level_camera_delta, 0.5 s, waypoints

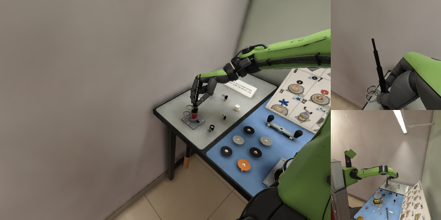R 105 383 440, -42 76 -50, -78 -1 63, 0, tips 18 36 124, 17 56 125, 7 45 63, -10 43 56. Base. Head -27 44. Camera 489, -1 70 72, 100 2 0

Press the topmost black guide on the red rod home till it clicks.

R502500501497500501500t502533484i506469483m500500500r500500500
